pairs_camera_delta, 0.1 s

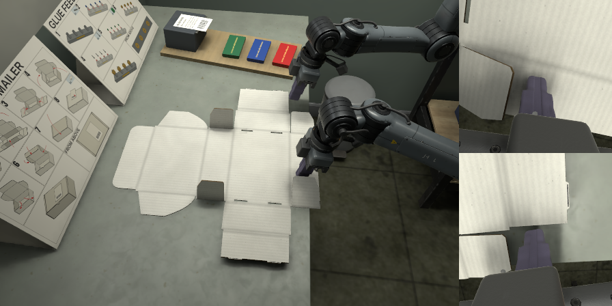R 192 -170 1095, -20 61 77, 2 -78 63, 0. L 186 52 949, -21 61 76, 2 -78 63, 0. Base. Camera 791, 0 -63 -78

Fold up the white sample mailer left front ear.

R: position x=+0 y=-9 z=+8 rotation rx=+0.2 ry=+0.0 rz=+0.0 grip=+1 | L: position x=+0 y=+3 z=+5 rotation rx=+0.1 ry=+0.2 rz=-0.3 | base forward=+0 left=+0 turn_left=+0.0
